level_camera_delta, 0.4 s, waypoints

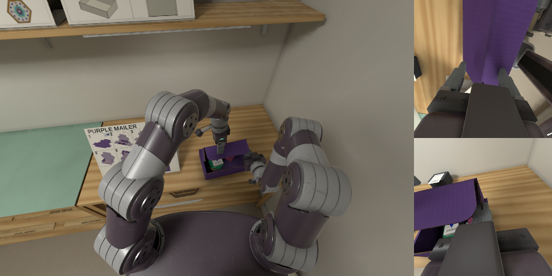R 197 680 451, -20 32 93, 98 1 20, 2. L 52 614 440, 3 100 3, 20 3 -98, 75. Base. Head 0 52. Camera 823, 0 79 61, 100 0 0

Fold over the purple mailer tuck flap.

R501500501499501499518 L500505497501498500501 B500500500
